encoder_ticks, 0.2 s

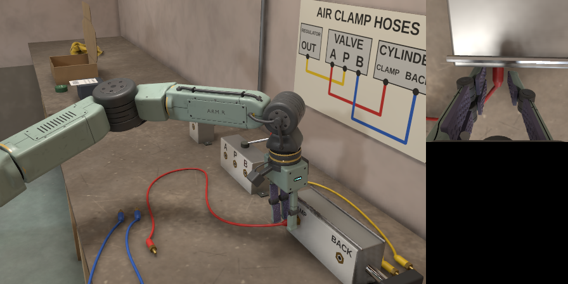R joints -29 104 91 78 -99 -89 -50, 835 -112 63, 10 1 -99, 1 -100 -1, 29. Torso joints 562. Base. Camera 371 -741 579, 38 83 -40, 91 -42 0
1722,3229,3079,2934,923,1039,1481,29,562,0,0,2048

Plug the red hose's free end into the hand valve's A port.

1722,3236,3079,2934,916,1038,1482,29,561,0,0,2048
